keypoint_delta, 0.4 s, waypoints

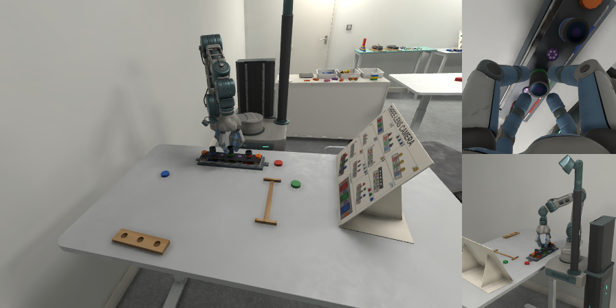R -37 486 869, 0 100 0, 48 0 87, 40, tips 0 -30 158, 30 0 157, 0 30 157, -30 0 158. Base. Camera 568, -3 52 86, 100 7 0

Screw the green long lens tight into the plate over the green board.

R501501500501500514494500486t500506500i492500500m500493501r505500500
